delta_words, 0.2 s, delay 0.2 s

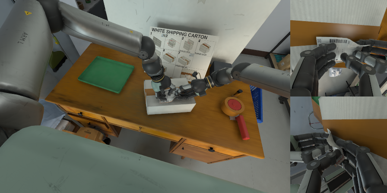R 173 566 376, -84 54 -7, 53 84 5, 0, tips 0 -3 142, 23 4 146, 0 9 148, -23 -4 143. L 113 561 372, 38 93 2, 92 -38 7, 9, tips 0 13 143, 23 -14 146, 0 -14 146, -23 -13 146. Base. Head 15 57. Camera 700, 0 84 54, 100 0 0

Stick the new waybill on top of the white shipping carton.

R left 1 tipaway 0t500499500i500500500m500500501r500500500 L down 21 tipaway 0 open 4t500503501i500500501m500500501r500499501 B500500500 E499500
